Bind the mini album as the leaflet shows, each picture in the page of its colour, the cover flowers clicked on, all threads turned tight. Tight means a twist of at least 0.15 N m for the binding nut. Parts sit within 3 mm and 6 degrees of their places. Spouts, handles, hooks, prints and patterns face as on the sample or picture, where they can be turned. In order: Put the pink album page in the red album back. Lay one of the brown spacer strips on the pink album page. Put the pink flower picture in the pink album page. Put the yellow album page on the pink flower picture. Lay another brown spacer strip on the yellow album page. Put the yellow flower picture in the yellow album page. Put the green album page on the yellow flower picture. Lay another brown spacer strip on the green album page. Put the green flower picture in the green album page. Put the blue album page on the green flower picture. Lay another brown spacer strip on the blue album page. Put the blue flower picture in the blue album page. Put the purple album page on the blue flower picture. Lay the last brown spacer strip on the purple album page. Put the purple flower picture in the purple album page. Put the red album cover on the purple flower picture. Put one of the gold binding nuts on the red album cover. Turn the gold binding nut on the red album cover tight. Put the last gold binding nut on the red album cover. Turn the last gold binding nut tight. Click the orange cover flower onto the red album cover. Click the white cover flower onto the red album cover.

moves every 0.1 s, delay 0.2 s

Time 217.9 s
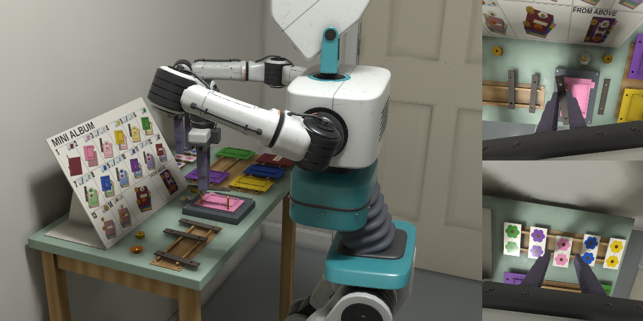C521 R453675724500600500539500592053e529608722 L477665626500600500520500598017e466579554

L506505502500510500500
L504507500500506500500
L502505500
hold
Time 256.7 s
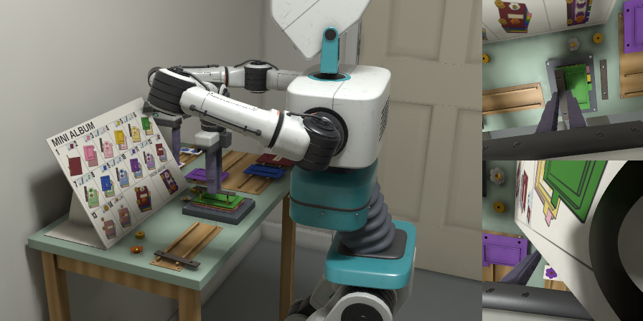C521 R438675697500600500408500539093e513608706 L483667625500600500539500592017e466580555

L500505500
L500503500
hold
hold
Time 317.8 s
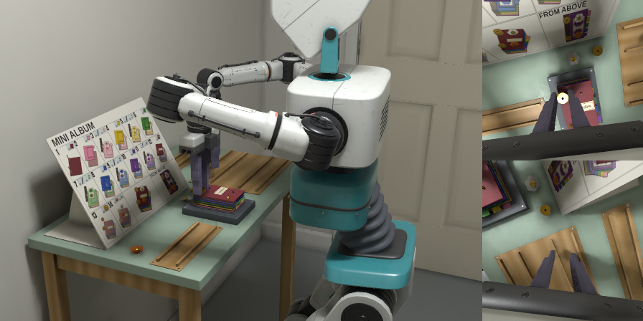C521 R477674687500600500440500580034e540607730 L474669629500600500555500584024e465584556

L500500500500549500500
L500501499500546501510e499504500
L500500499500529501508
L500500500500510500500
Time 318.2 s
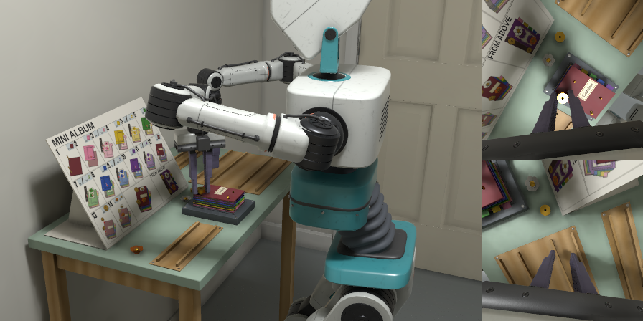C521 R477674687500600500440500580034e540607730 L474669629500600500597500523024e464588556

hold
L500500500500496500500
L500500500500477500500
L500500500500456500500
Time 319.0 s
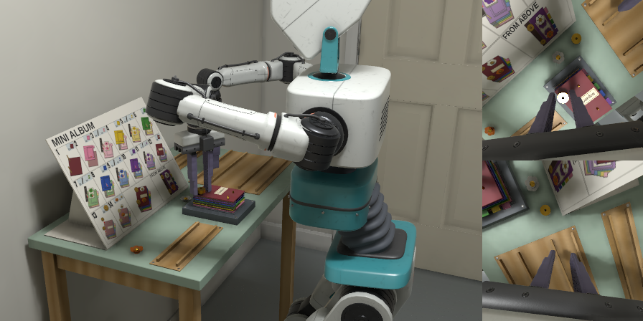C521 R477674687500600500440500580034e539607730 L474670629500600500575500566032e464586556

L500500500500445499500e503491502
L500499500500445499500
L500499500500446500500
L500500500500446500500
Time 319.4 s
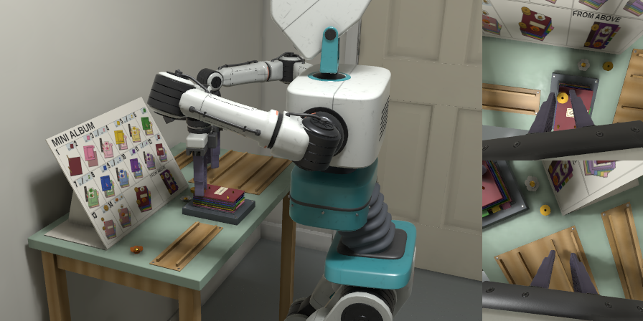C521 R477674687500600500440500580034e539607730 L474669629500600500501500600032e465582557

L500500500500446500500e505488503
L500500500500446500500
L500500500500446500500
L500500500500445500500
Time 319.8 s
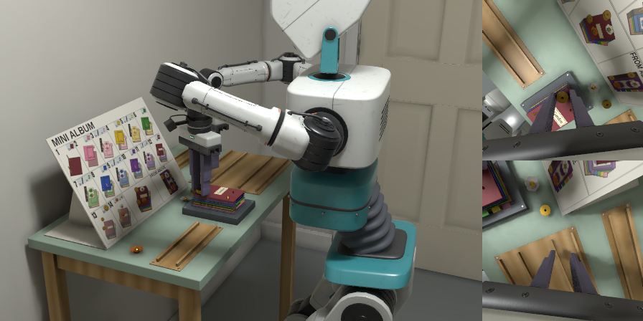C521 R477674687500600500440500580034e539607730 L474669629500600500427500569032e467578558

L500500500500445500500e507486505
L500500500500446500500
L500500500500446500500
L500500500500446500500
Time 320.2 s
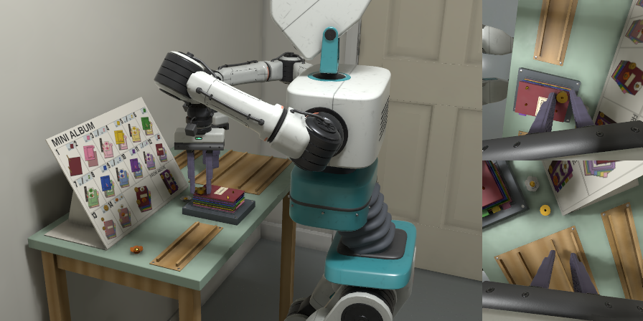C521 R477673687500600500440500580034e539607730 L474669629500600500400500492032e470573560

L500500500500446500500
L500500500500446500500e511484508
L500500500500446500500
L500499500500445501500
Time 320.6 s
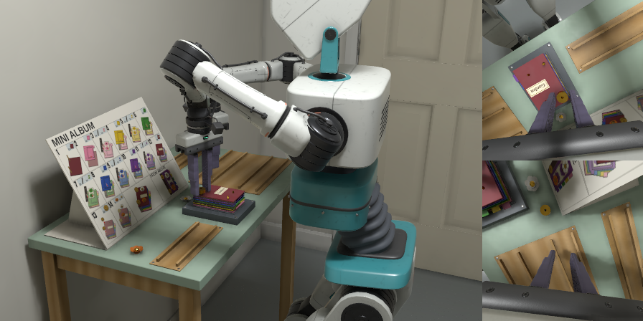C521 R477674687500600500440500580034e539607730 L474670629501600500439500421032e473567562

L500500500500446500500
L500500500500446500500
L500500500500446500500
L500500500500446500500
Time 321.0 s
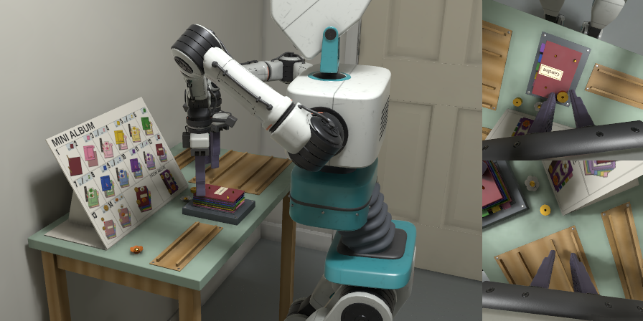C521 R477674687500600500440500580034e539606730 L474670629500600500517500402032e478560566

L500500500500446500500e511492508
L500499500500450500500
L500500500500469500500
L500500501500489500500
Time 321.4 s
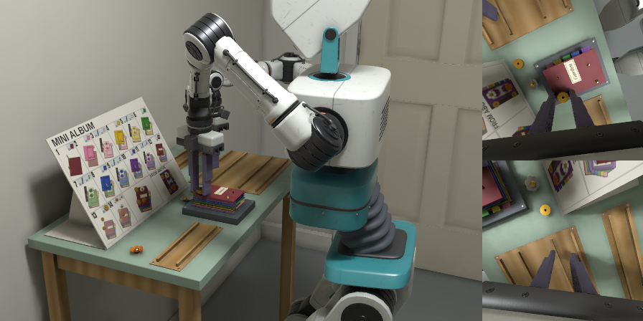C521 R477674687500600500440500580034e539607730 L474670629500600500584500446032e484555571

hold
L500500499500501500487
L501500500500501500500
hold
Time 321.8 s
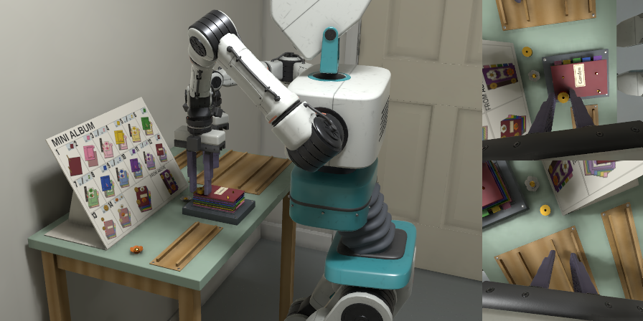C521 R477674687500600500440500580034e539607730 L474670629500600500593500463032e486554572

L500500500
hold
hold
L500500500500500500495
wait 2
L500500500500523500500
L500500500500546500500
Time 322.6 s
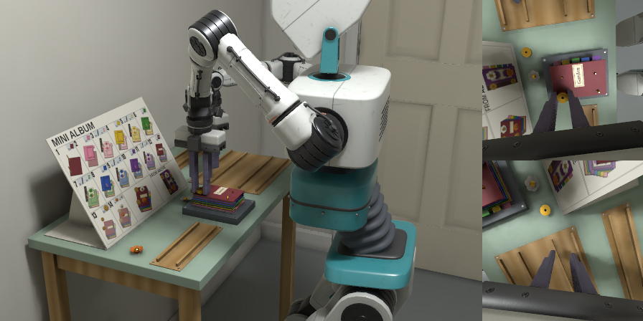C521 R477674687500600500440500580034e539607730 L474669629500600500593500462023e486554572

L500500500500554500500
L500500500500554500500
L500500500500554500500
L500500500500554500500
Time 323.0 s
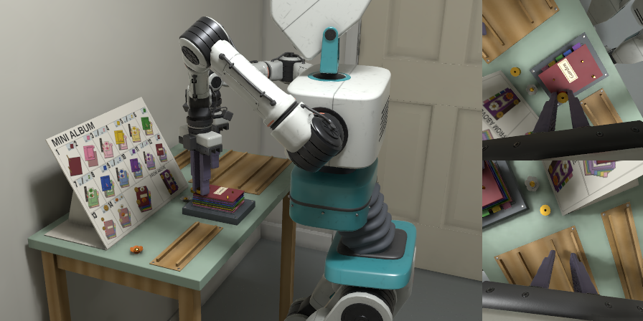C521 R477674687500600500440500580034e540607730 L474669629500600500559500419023e481558569

L500500500500554500500
L500500500500554500500
L500500500500554500500
L500500500500554500500
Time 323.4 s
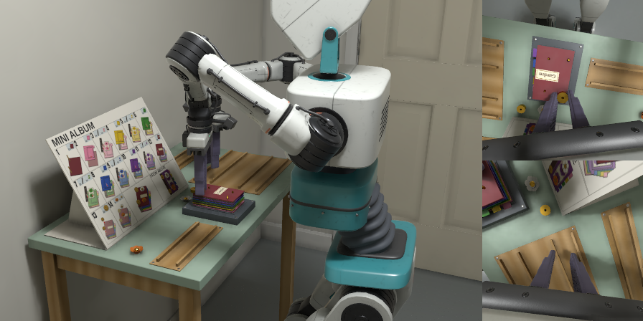C521 R477674687500600500440500580034e540607730 L474670629500600500480500402023e475565564

L500500500500555500500e492512495
L500500500500555500500
L500500500500554500500
L500500500500554500500
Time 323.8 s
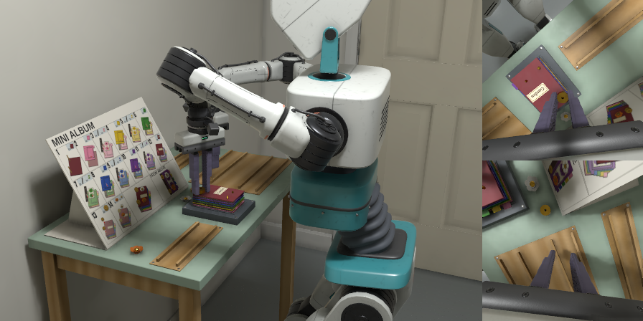C521 R477673687500600500440500580034e540606730 L474670629500600500414500449023e470571560

L500500500500554500500
L500500500500554500500e496510498
L500500500499554500500
L500500500499555500500
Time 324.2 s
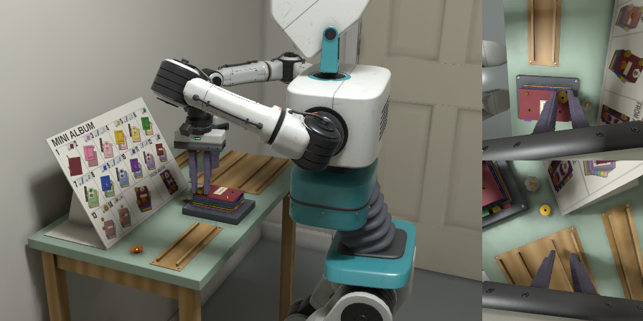C521 R477674687500600500440500580034e540606730 L474670629500600500404500529023e467577558

L500500500500555500500
L500500500500554500500e497507497
L500500500500554500500
L500500500500555500500
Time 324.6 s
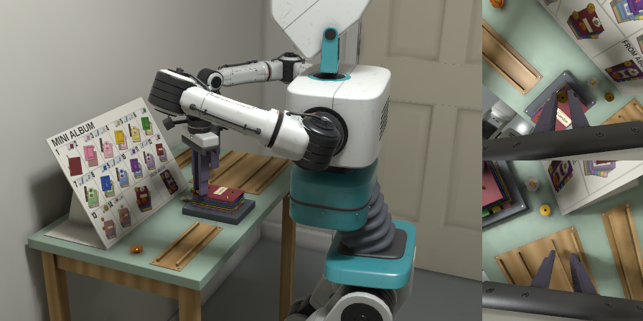C521 R477674687500600500440500580034e540606730 L474670629500600500458500591023e466582557

L500500499500555500500
L500500500500554500500e499505500
L500500500499554500500
L500500500499554500500
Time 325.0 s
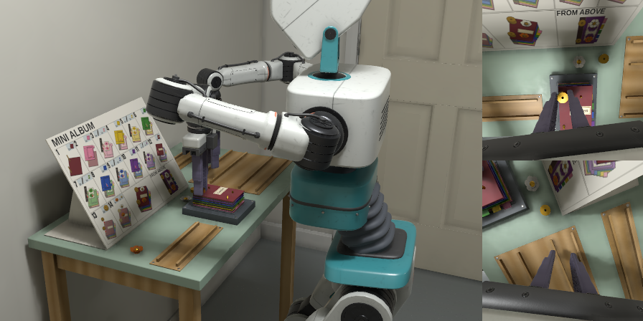C521 R477674687500600500440500580034e540606730 L474670629500600500539500592023e464585556

L500500500500554500500
L500500500500551500510
L500500500500532500500
hold
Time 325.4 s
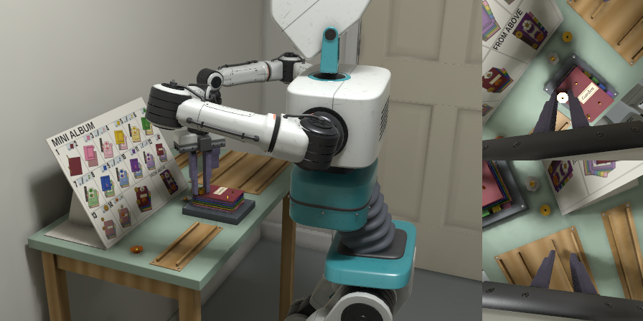C521 R477674687500600500440500580034e539607730 L474670629500600500594500534023e464588556

hold
L500500500500496500500
L500500500500477500500e501494500
L500500500500456500500
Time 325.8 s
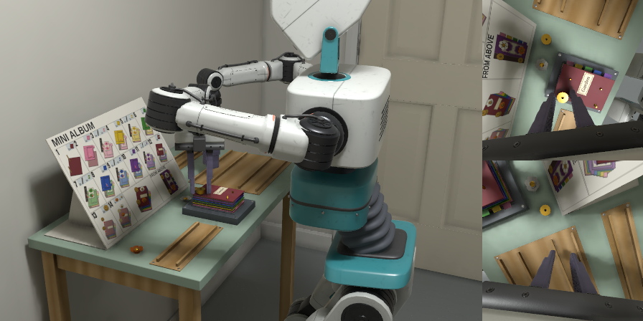C521 R477674687500600500440500580034e539607730 L474670629500600500600500506033e463590556

L501500500500447500500
L501501500500446500500e502492501
L500500500500446500500
L500499500500446500500
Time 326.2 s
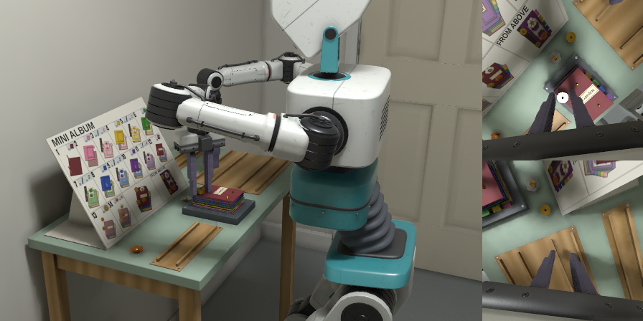C521 R477674687500600500440500580034e539606730 L474670629500600500582500558033e464588556

L500500500500445500500
L500500500500445500500e503490501
L500500500500446500500
L500500500501446500500
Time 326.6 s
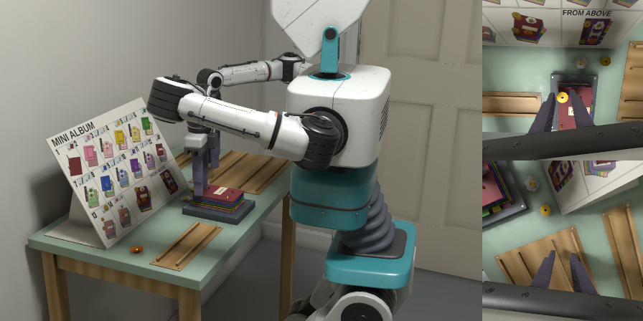C521 R477674687500600500440500580034e539606730 L474670629500600500512500599033e465584557

L500500500501446500500e504490501
L500500500500446500500
L500500500500446500500
L500499500500445500500e505488503
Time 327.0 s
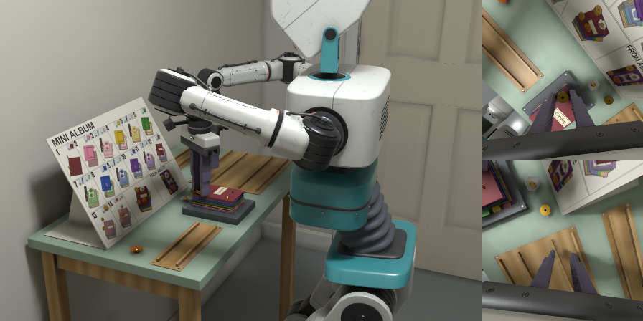C521 R477674687500600500440500580034e539607730 L474670629500600500435500576033e466580557

L500500500500445500500
L500500500500446500500
L500500500501446500500e506488504
L500500500501446500500
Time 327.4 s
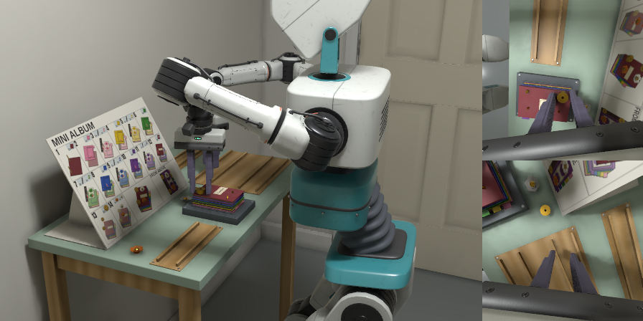C521 R477673687500600500440500580034e539607730 L474670629500600500400500502033e468575559

L500500500500446500500
L500500500500446500500e509486507
L500499500500446500500
L500500500500446500500
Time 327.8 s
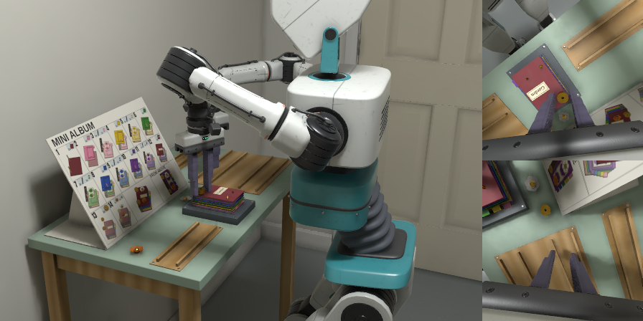C521 R477674687500600500440500580034e539606730 L474670629500600500431500428033e471570561

L500500500500445500500e512485509
L500500500500445500500
L500500500500446500500
L500500500500446500500
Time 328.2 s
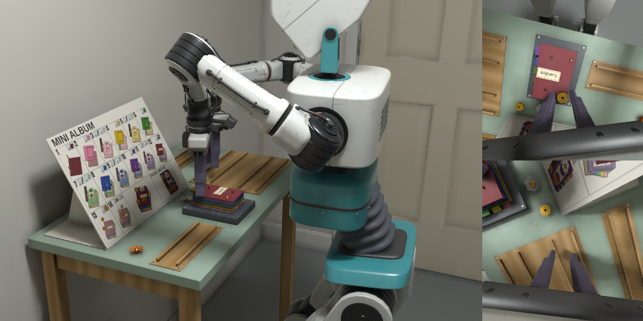C521 R477674687500600500440500580034e539606730 L474670629500600500508500400033e476563565

L500500500500446500500
L500500500500450500500
L500500500500469500500
hold
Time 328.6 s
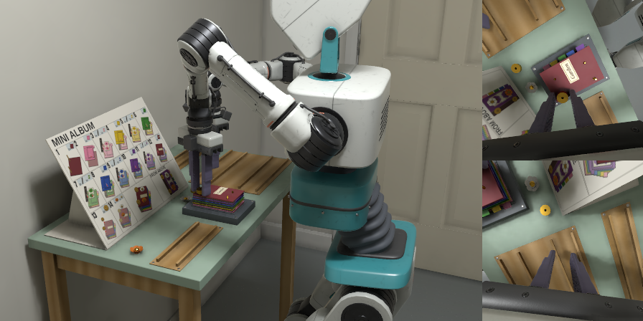C521 R477674687500600500440500580034e539606730 L474670629500600500579500439033e482557569

L500500500500499500500
L500499500500500500487
hold
hold
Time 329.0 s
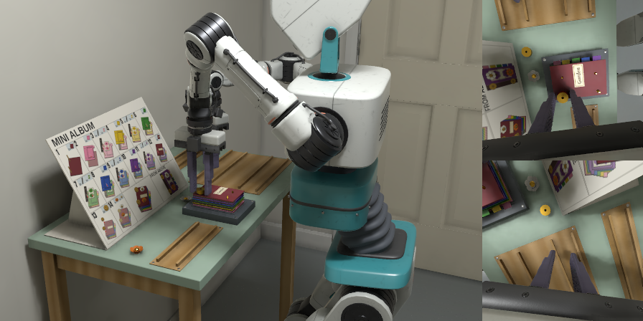C521 R477674687500600500440500580034e539606730 L474670629500600500593500463033e485555571

hold
hold
hold
hold
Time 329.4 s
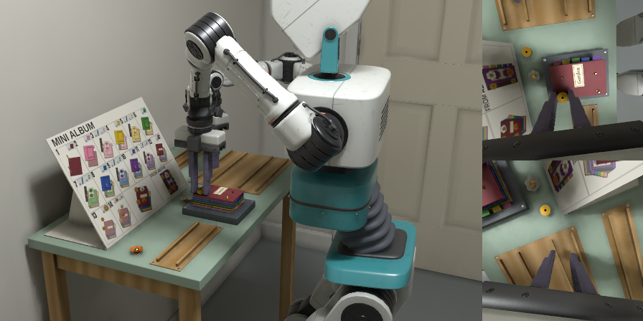C521 R477674687500600500440500580034e539606730 L474670629500600500593500463024e485555571

L500501500500500500494
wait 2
L500501500500523500500
L500501500500547500500
L500501500500554499500
L500501500500554499500
L500501500500554500500
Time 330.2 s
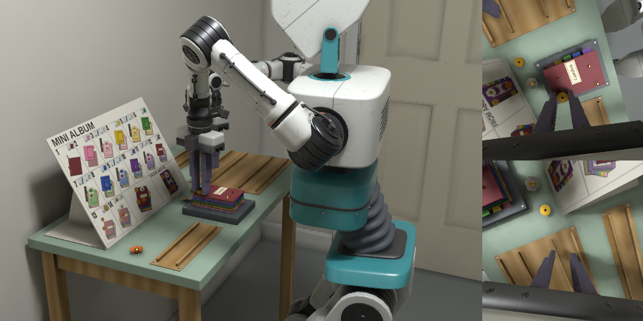C521 R477674687500600500440500580034e540606730 L474670629499600500574500433024e481558569

L500501500500554500500e489513491
L500501500500554500500
L500501500500554500500
L500501500500554500500
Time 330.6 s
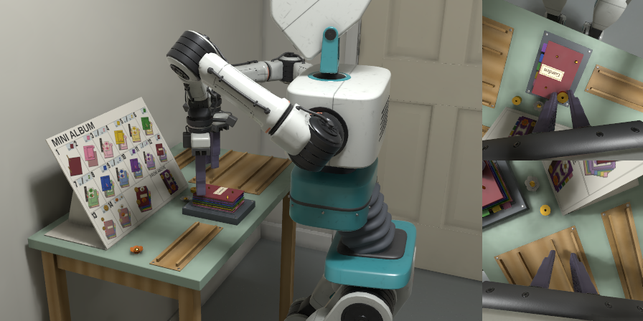C521 R477674687500600500440500580034e540607730 L474670629500600500501500400024e475564564

L500501500500555499500
L500501500500555499500e492512495
L500501500500554500500
L500501500500554500500
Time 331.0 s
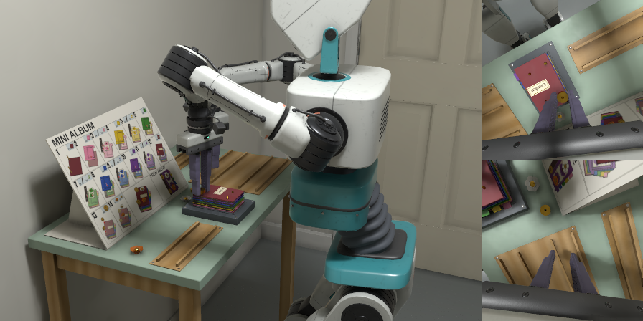C521 R477673687500600500440500580034e540607730 L474670629500600500426500432024e471571561

L500501500500554500500
L500501500500554500500
L500501500500555500500
L500501500500555500500e497508498
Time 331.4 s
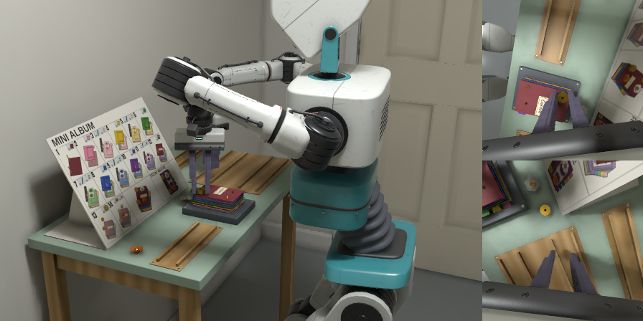C521 R477674687500600500440500580034e540606730 L474670629500600500400500509024e468576559

L500501500500554500500
L500501500500554500500
L500501500500554500500
L500501500500554500500
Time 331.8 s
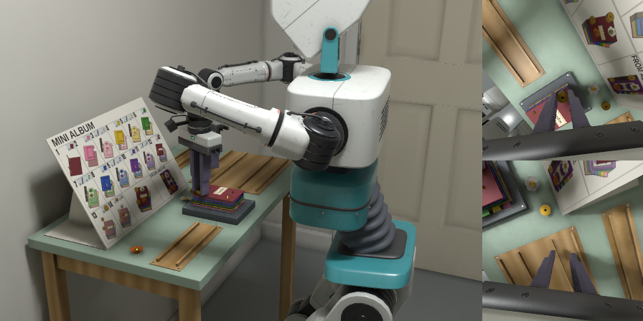C521 R477674687500600500440500580034e540607730 L474670629500600500440500580024e466580557

L500501500500555500500e498507499
L500501500500555500500
L500501500500554500500
L500501500500554500500
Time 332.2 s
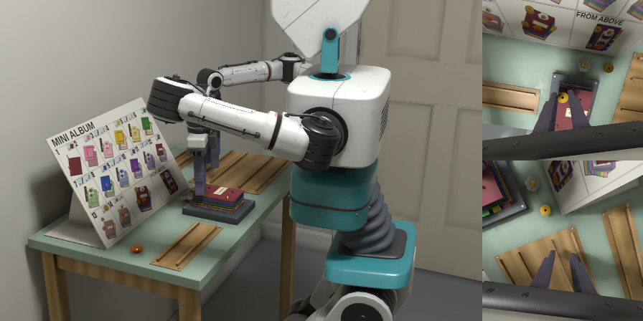C521 R477674687500600500440500580034e539607730 L474670629500600500519500598024e465585556

L500501500500554500500e499504500
L500501500500555500500
L500501500500551501510
L500501500500531500509
